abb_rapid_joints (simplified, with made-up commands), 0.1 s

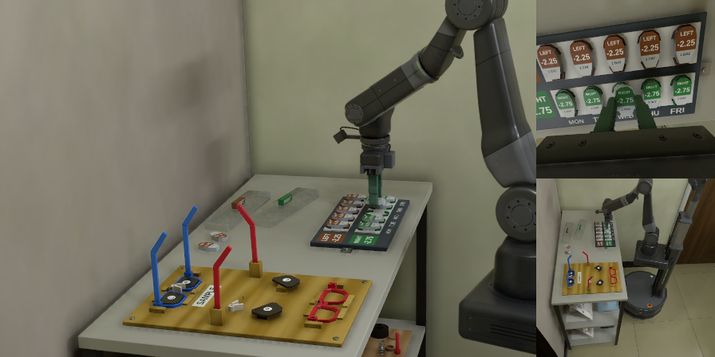R joints 2 24 101 0 55 -15, 456 -79 57, 0 0 -100, 23 -97 0, 27. Torso joints 453. Base. Camera -450 1749 720, 53 -80 -29, -84 -54 -4
MoveAbsJ [2.0,24.1,100.6,-0.1,55.1,-15.2], v10, fine, tool0;
g_MoveTo 27.1;
Set_torso [453.2];
Set_base [0.0,0.0,0.0];

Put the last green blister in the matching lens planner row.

MoveAbsJ [1.5,23.8,102.0,0.1,54.4,-16.8], v100, fine, tool0;
g_MoveTo 23.3;
Set_base [-0.1,0.1,0.0];
